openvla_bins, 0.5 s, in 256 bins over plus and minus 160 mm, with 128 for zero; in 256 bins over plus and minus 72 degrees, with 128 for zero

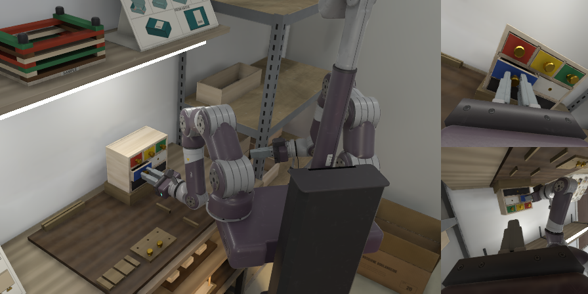R 123 25 1603, -98 13 13, -5 50 -87, 0. L -265 97 1568, -83 -34 45, 56 -61 57, 19. Base. Camera 1042, 8 -86 -51

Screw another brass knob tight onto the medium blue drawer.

128 128 128 128 128 128 1 128 128 128 151 138 115 81 128 128 128
